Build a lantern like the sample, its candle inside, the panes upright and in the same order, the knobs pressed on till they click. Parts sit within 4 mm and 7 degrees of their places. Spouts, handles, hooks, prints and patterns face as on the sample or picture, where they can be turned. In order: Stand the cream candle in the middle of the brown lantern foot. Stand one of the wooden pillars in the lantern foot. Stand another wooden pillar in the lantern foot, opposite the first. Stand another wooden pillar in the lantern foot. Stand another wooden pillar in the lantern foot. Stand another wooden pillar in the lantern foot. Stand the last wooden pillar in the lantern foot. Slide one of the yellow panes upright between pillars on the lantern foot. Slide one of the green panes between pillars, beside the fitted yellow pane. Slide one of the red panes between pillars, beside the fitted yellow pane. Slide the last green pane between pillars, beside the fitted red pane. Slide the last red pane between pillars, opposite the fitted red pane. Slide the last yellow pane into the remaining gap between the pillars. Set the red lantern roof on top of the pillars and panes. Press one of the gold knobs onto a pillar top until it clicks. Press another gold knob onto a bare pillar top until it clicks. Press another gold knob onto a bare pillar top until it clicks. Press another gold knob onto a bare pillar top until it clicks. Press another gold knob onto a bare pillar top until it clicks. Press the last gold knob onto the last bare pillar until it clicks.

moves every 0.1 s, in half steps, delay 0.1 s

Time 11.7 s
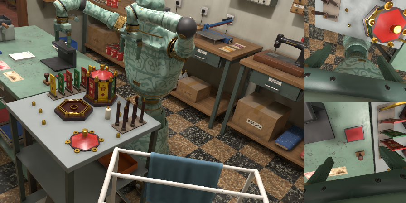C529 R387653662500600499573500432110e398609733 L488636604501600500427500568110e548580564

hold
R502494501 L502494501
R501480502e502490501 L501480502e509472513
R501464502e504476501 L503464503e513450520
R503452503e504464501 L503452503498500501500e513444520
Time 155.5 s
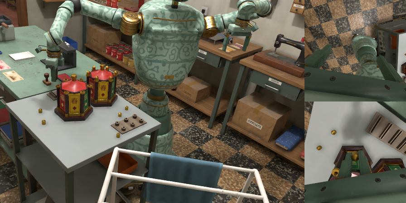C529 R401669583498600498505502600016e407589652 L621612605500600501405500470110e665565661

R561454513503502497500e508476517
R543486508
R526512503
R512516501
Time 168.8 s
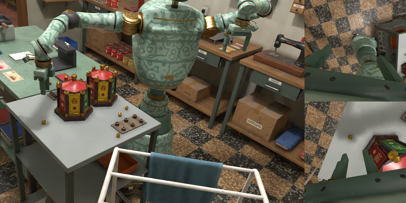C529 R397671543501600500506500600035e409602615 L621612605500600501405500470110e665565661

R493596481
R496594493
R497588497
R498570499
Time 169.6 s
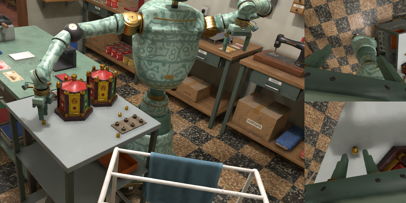C529 R395701539500600500506500600035e416614601 L621612605500600501405500470110e665565661

hold
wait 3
R502498501
hold
hold
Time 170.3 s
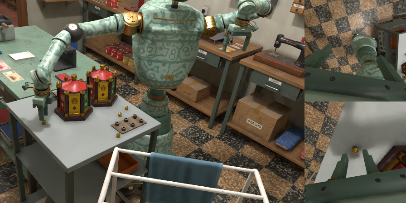C529 R395701539500600499506501600035e416614601 L621612605500600501405500470110e665565661

R500514500
R498530499
R498536501
R499532502
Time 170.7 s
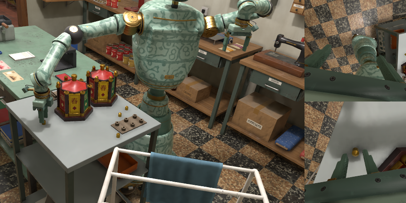C529 R395706539500600499506500600035e417616600 L621612605500600501405500470110e665565661

R499518502
hold
R500500500
R500500500500500500465
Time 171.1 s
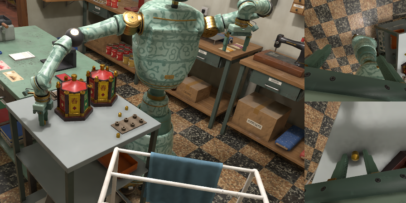C529 R395709539500600499506501600035e418619598 L621612605500600501405500470110e665565661

hold
hold
hold
R500496500
R500488500
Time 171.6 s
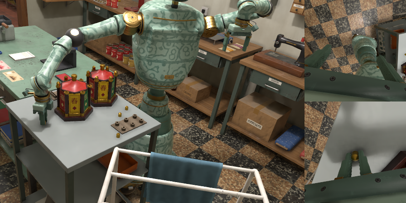C529 R395709539500600499506501600017e418619598 L621612605500600501405500470110e665565661

R501478502499498502500
R501466502500490500500
R501452502500484500500
R507432504500478500500
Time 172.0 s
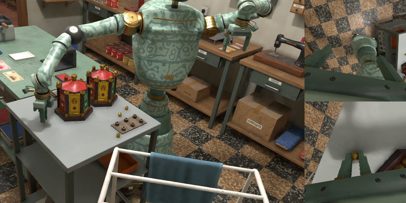C529 R395705539500600499502501600017e417616600 L621612605500600501405500470110e665565661

R514416508501470498500
R523410515501466498500
R529414521502468501500
R537422523502470501500
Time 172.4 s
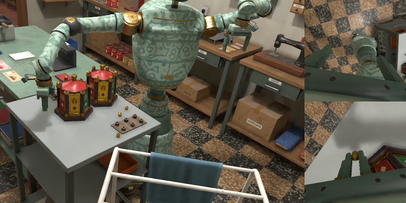C529 R398688541500600499481501598017e412607608 L621612605500600501405500470110e665565661

R539434524501472498500
R531454521501478498500e489490530 Le500500500
R525470515501486498500
R525474513501486498500
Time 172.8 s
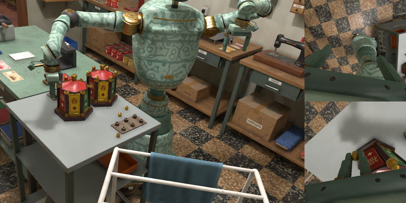C529 R406673546499600499462501592017e408602617 L621612605500600501405500470110e665565661

R530472519502484499500
R540464526502480501500
R550464531500476500500
R540482526501478498500
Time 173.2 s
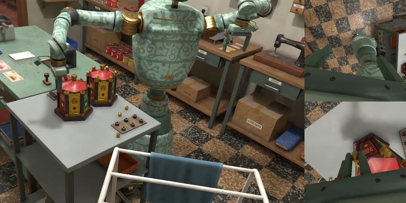C529 R413667550500600499450500587017e407600622 L621612605500600501405500470110e665565661

R524504517501486498500
R512508508501492498500
hold
hold
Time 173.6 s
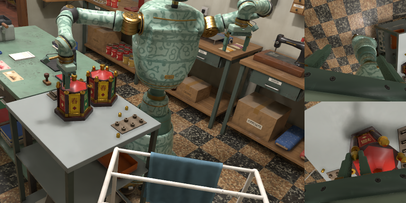C529 R419665554500600499440501580017e406599625 L621612605500600501405500470110e665565661

R502506501
R500512500
R500514500
R500514500499500502500
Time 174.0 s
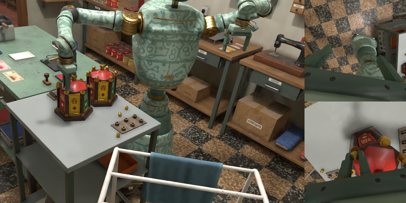C529 R419667554500600499440501580017e407599624 L621612605500600501405500470110e665565661

R499512502
R499512502500500500500
R499514502
R500514500
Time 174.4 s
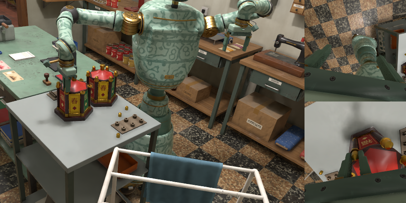C529 R419670554500600499440500580017e407599624 L621612605500600501405500470110e665565661

R500520500
R500526500
hold
hold
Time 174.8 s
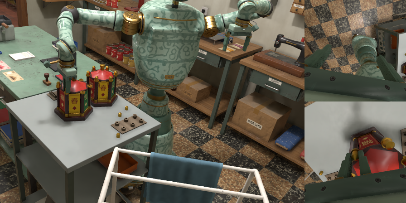C529 R419670554500600499440501580017e407599624 L622612605500600500405500470110e665565661

R498514501
R498506501
hold
R499504502
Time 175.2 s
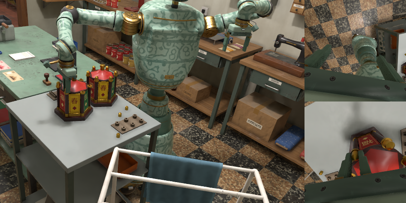C529 R419670554500600499440501580017e407599624 L621612605500600501405500470110e665565661

hold
hold
R500500500500500500500
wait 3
R500500500500500500516
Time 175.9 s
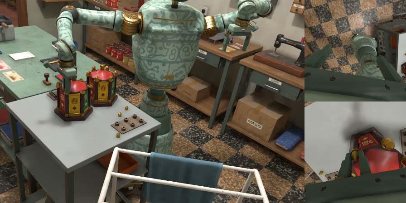C529 R419670554500600499440501580017e407599624 L621612605500600501405500470110e665565661

hold
hold
hold
R499498502
R499490502
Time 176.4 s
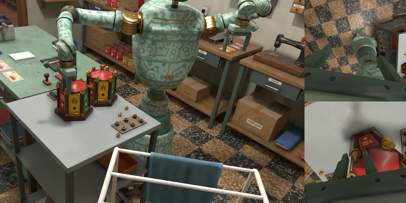C529 R419670554500600499440501580033e407599624 L621612605500600501405500470110e665565661

R499480502502500501500
R502468501
R505460497500500500503
R527462491
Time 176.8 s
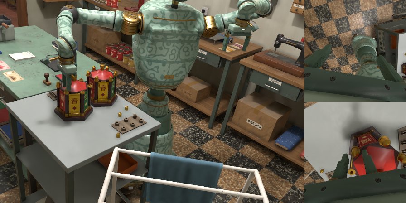C529 R419665554500600500440500580034e407599624 L621612605500600501405500470110e665565661

R555470480
R575498471
R586528468
R588546469
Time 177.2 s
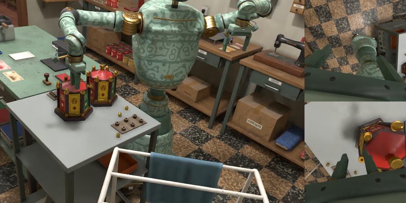C529 R432662549500600500440500580036e408600618 L621612605500600501405500470110e665565661

R587556471
R585558472
R583558470
R583560470
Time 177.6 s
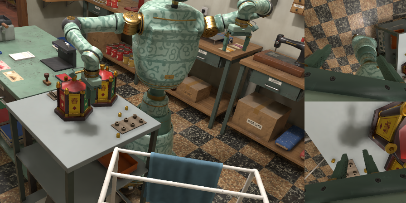C529 R452674542500600500440500580036e413607604 L621612605500600501405500470110e665565661

R583558470
R583558472e550536441
R583560470
R579558470
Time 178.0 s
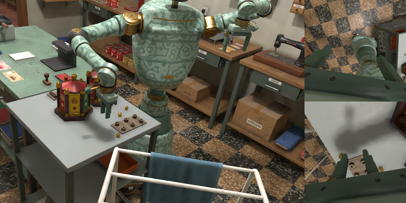C529 R470688535500600500440499580036e424616590 L621612605500600501405500470110e665565661

R574558473
R553550482
R534538489
R516520494
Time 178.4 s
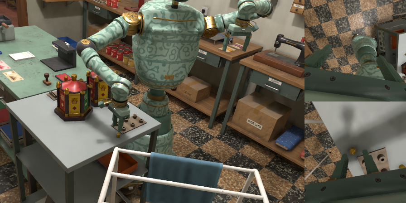C529 R485700529500600501440499580036e436625581 L622612604500600501405500470110e665565661

R504506499
hold
hold
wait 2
R498514499
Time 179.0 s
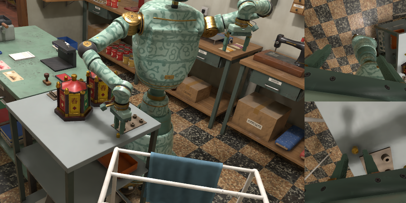C529 R486702529500600500440500580036e438626580 L621612605500600501405500470110e665565661

R499530498
R501536498
R500532500
R499518502
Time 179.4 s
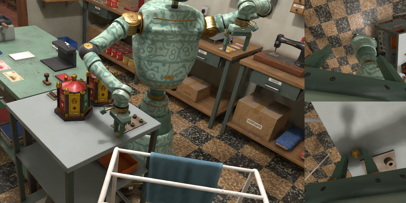C529 R486707528500600500440500580036e440629579 L621612605500600501405500470110e665565661

hold
hold
R500498500500500500464
hold
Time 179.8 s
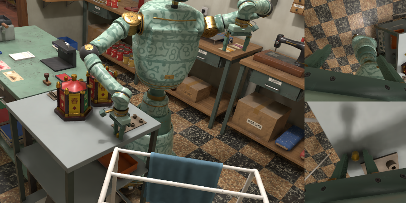C529 R486709528500600500440500580036e440630579 L621612605500600501405500470110e665565661

hold
hold
hold
R499490502
R497478503500502500500
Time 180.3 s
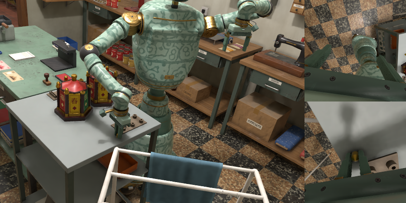C529 R486709528500600500440500580017e440630579 L621612605500600501405500470110e665565661

R487466509500508500500
R475456516500514500500
R457446527500520500500
R442440536501524498500
